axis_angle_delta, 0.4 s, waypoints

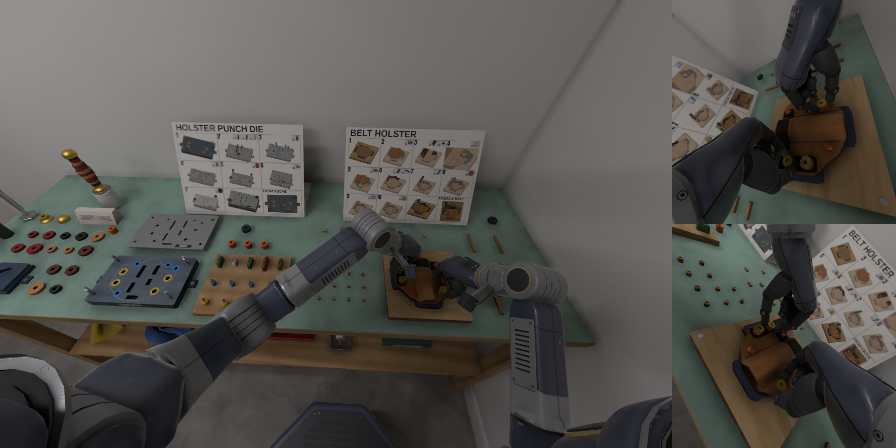R 433 -258 47, 0 -1 -100, 89 46 0, 6, tips 15 32 124, 15 63 125, 6 43 74, -10 40 66, -21 39 59. L 488 -154 52, 0 0 -100, -53 85 0, 5, tips 15 -33 124, 16 -62 124, 6 -44 73, -9 -40 65, -21 -39 59. Base. Head 3 48. Camera 112 3 640, 67 4 -74, 5 -100 0

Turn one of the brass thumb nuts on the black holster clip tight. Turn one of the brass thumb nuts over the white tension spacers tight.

right position: 0.0 0.0 0.0; rotation: 0.01 0.00 -1.00 29.0; gripper: 0.0; thumb: 0.2 1.8 -0.6; index: 0.3 -1.7 -0.6; middle: 0.0 0.0 -0.4; ring: 0.0 0.0 -0.3; little: 0.1 0.0 -0.3
left position: 0.0 0.0 -0.1; rotation: 0.00 0.00 -1.00 28.0; gripper: 0.0; thumb: 0.2 -1.7 -0.5; index: 0.3 1.6 -0.5; middle: 0.0 0.0 -0.6; ring: 0.0 0.0 -0.5; little: 0.1 -0.1 -0.4
base: 0.0 0.1 0.0
head: 0.1 0.0
